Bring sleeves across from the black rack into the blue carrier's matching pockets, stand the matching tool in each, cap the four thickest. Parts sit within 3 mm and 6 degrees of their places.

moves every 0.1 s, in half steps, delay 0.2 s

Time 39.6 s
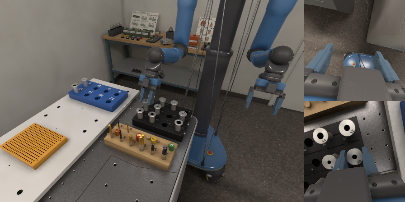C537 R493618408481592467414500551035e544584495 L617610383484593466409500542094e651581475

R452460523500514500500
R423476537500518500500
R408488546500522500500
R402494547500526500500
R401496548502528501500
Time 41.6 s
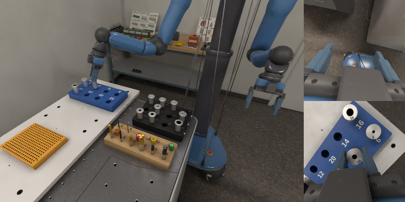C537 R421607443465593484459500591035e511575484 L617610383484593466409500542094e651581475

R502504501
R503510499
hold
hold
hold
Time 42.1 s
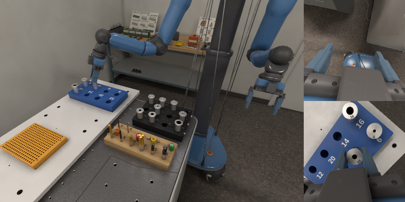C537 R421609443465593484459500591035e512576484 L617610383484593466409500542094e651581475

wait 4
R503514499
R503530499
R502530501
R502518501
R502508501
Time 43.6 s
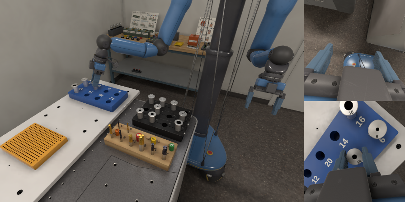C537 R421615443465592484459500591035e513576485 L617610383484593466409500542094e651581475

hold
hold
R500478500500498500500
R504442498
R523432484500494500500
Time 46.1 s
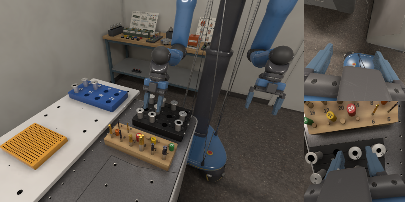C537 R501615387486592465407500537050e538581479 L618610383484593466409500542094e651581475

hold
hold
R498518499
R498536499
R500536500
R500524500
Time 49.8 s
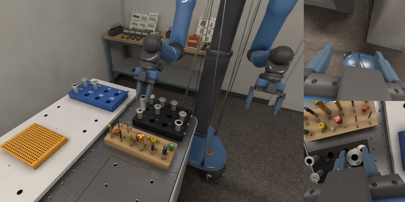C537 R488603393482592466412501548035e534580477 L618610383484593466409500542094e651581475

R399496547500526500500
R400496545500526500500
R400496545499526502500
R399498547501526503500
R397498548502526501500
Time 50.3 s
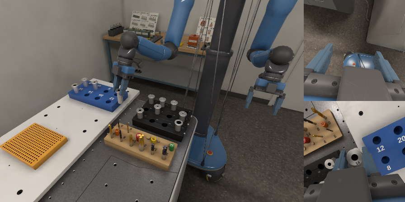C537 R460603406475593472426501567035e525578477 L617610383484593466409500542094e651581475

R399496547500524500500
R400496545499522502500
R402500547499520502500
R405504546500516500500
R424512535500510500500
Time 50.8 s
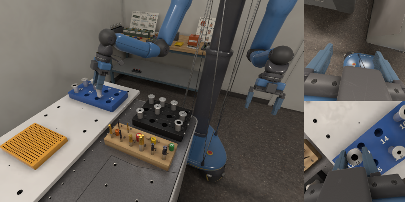C537 R432603418469592478444500583035e512574475 L617610383484593466409500542094e651581475

R447518524501506503500
R473512511
R493500503500502500500
R503496499
hold
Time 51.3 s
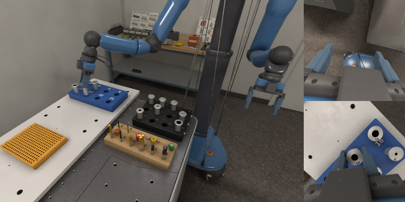C537 R413607427466592481451500587035e502569476 L617610383484593466409500542094e651581475

hold
hold
R501504498
R501508498
R503506499
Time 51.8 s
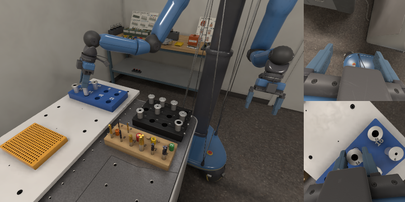C537 R414607427467592482452500588035e502568475 L617610383484593466409500542094e651581475

hold
hold
hold
R500516500
R500532500
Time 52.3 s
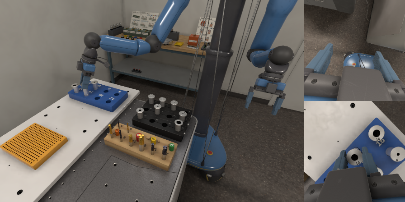C537 R414609427467592482452500588035e502569476 L617610383484593466409500542094e651581475

R502530501
R502516501
R502506501
hold
R502500501
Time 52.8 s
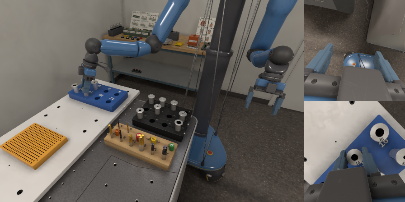C537 R414615426467592481452500588035e503569476 L617610383484593466409500542094e651581475

hold
R502502501500500500515
hold
hold
hold
hold
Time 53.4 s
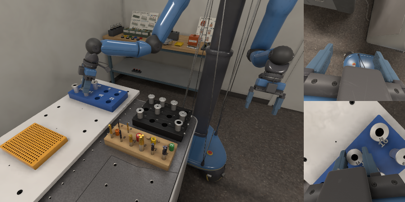C537 R414615427466592481452500588041e503569476 L618610383484593466409500542094e651581475

hold
R500492500
R501466498500498500500
R509444497
R540452488500494500500
R571474478500490500500
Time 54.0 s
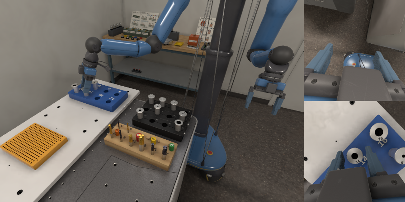C537 R414612427466592481451500587050e503569476 L617610383484593466409500542094e651581475

R590490472500486500500
R598496468501482498500
R600500467501478498500
R603502467500476500500
R602502468500476500500
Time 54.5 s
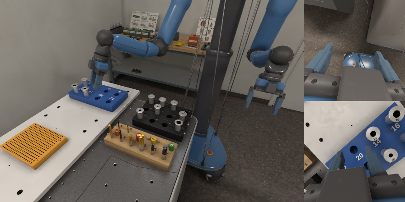C537 R433605421469592478442500582050e514575477 L618610383484593466409500542094e651581475

R602502468500474500500
R602502468501474498500
R602500468499474497500
R602500466498472499500
R603500467500470500500
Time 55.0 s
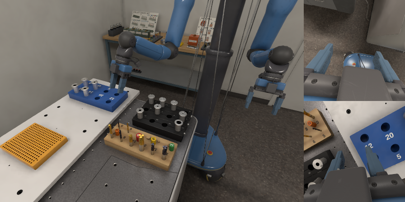C537 R461605412474592472425499566050e528580481 L617610383484593466409500542094e651581475

R602500468500472500500
R600500467499472497500
R600500467499472497500
R602502468500472500500
R602500468500474500500
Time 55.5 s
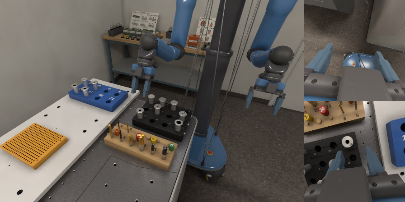C537 R489605403483592466410500544050e537582485 L618610383484593466409500542094e651581475

R602500468499476497500
R602504468499478497500
R599510469500480500500
R594522470500482500500
R587536473498484499500
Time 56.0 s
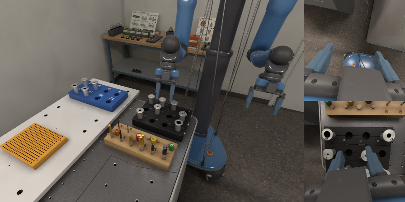C537 R517605394492592463402500522050e543583486 L618610383484593466409500542094e651581475

R560546481498488499500
R530548492499494497500
R511530498
R503510499500498500500
hold
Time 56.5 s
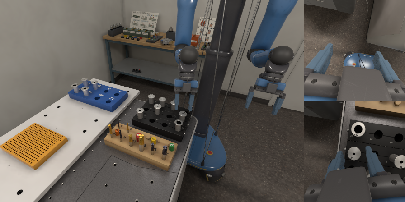C537 R536615388496592462400500509050e545583487 L618610383484593466409500542094e651581475

hold
R500518500
R500536500
R500536500
R498524499
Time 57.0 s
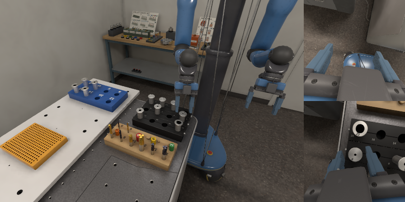C537 R537618388497592462400500508050e545583488 L618610383484593466409500542094e651581475

R499510502
hold
R500500500
hold
R500500500500500500460
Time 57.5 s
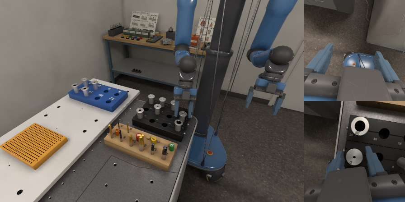C537 R536624388497592462400500508050e546583489 L618610383484593466409500542094e651581475

R500498500500500500460
R500500500500500500460
R500500500500500500460
R500500500500500500464
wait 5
R499458502500502500500
R493418503500504500500
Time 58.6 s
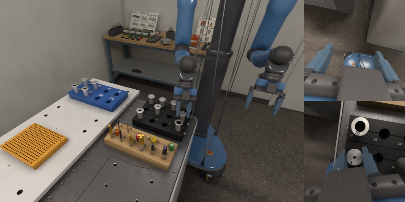C537 R537624388497592462400500508036e545583489 L618610383484593466409500542094e651581475

R472410512500508500500
R445424527500514500500
R422450536500520500500
R407476543500524500500
R402490547499526502500
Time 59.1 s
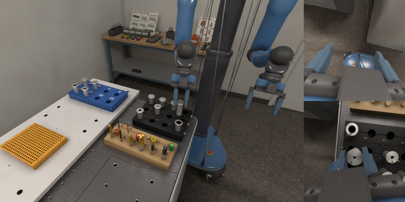C537 R530607391495593462401500515036e544583487 L618610383484593466409500542094e651581475

R399496547499530502500
R401498548500532500500
R401496548500532500500
R400496545501532503500
R400496545501532503500
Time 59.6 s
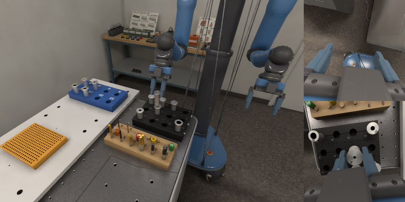C537 R504604404486593465408501539036e542583490 L617610383484593466409500542094e651581475

R399496547499534502500
R401498548499534502500
R401498548502532501500
R401496548500530500500
R401498548499528502500
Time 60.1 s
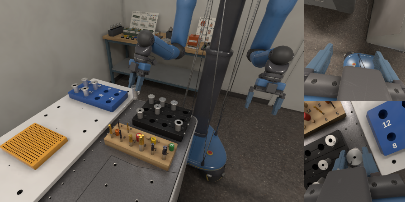C537 R477604416475592471424500565036e538583490 L617610383484593466409500542094e651581475

R401500548501526503500
R401500548502524501500
R405502546500520500500
R422506539499514502500
R445508527501508503500
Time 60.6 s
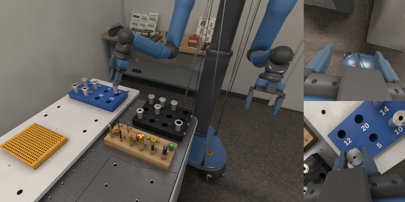C537 R450605429469593478443500582036e528581486 L617610383484593466409500542094e651581475

R471504514
hold
hold
hold
hold
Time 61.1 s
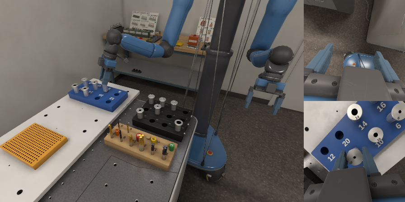C537 R437607436467592481449500586036e521579485 L617610383484593466409500542094e651581475

hold
hold
R501498503
R501504503
R503508502
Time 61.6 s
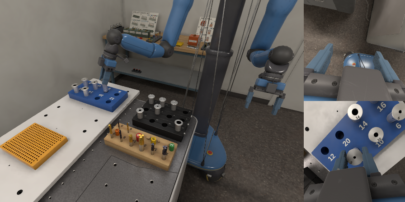C537 R437607436467592481449500586036e521579485 L617610383484593466409500542094e651581475

R503506502
hold
hold
hold
R501514498
R501530498
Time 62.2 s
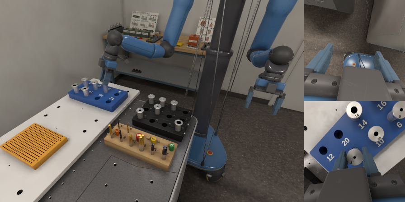C537 R437609436467592481449500586036e522580486 L617610383484593466409500542094e651581475

R500530500
R500516500
R502506501
hold
R502500501
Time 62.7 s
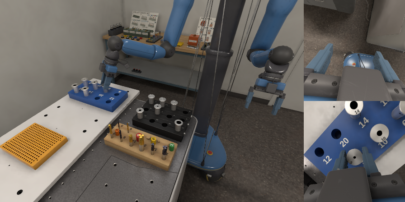C537 R437615436467592481449500586036e523580486 L617610383484593466409500542094e651581475

hold
R502502501499500497514
hold
R502502501500500500500
hold
R500494500
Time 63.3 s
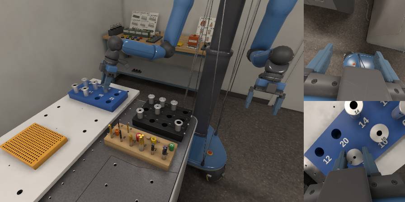C537 R437615436467592480449500586042e523580487 L617610383484593466409500542094e651581475

R500472500
R502452497
R523454484500496500500
R546466469500492500500
R568482455501486498500
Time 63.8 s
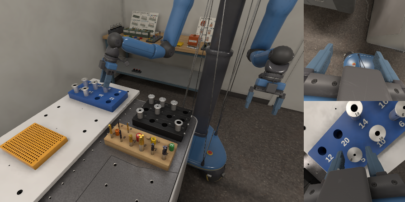C537 R437610436467592480449500586050e523580486 L617610383484593466409500542094e651581475

R581494446501482498500
R586500443500480500500
R586500443500476500500
R586502443500474500500
R586500443498474499500
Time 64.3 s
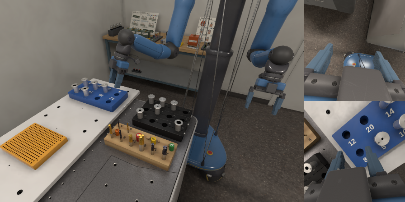C537 R456605423470592476438500578050e529581485 L618610383484593466409500542094e651581475

R587500441498472499500
R587500441498470499500
R586500443500470500500
R586500443501470498500
R587500441499470497500
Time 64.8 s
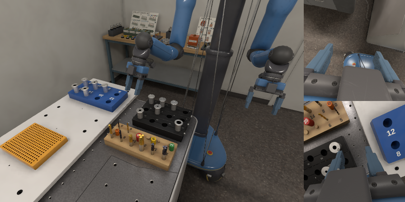C537 R480605407477592469420500560050e536582485 L617610383484593466409500542094e651581475

R585498440498472499500
R584498442498472499500
R586500443500474500500
R588504444500476500500
R586510443498476499500
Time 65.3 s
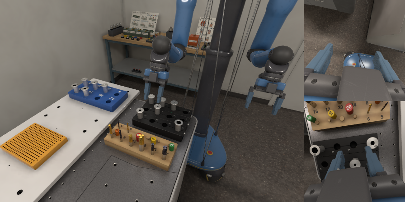C537 R504605391486592464406500535050e539582481 L617610383484593466409500542094e651581475

R582524445499480497500
R572536452501484498500
R549544468500488500500
R526544484498494499500
R508528496498498499500
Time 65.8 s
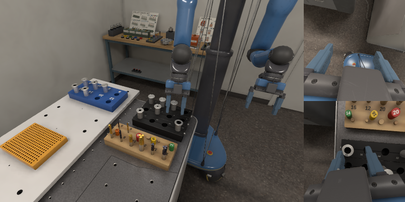C537 R526610376494593463401500516050e542580473 L618610383484593466409500542094e651581475

R500510500
hold
hold
R500518500
R500536500
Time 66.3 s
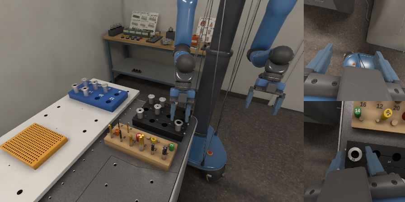C537 R530617374495592462401500513050e543580473 L617610383484593466409500542094e651581475

R502534501
R501522503
R499512502
hold
hold
